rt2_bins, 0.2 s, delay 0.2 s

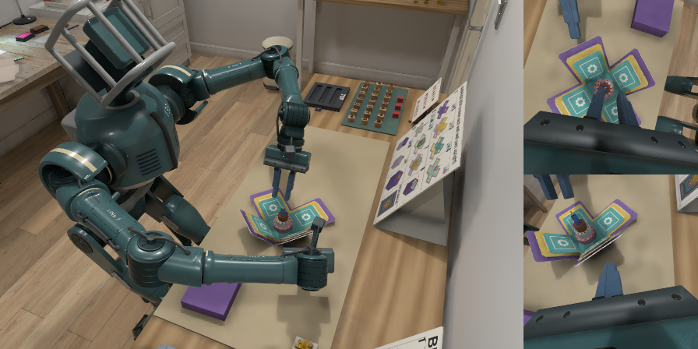R 566 -82 62, -25 69 -68, 94 34 0, 0. L 460 33 119, 0 -46 -89, -100 -7 3, 23. Base. Camera 724 -663 837, -31 69 -66, 92 39 -3

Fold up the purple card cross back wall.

0 115 143 150 116 126 116 223 115 141 122 142 134 150 222 128 128 128
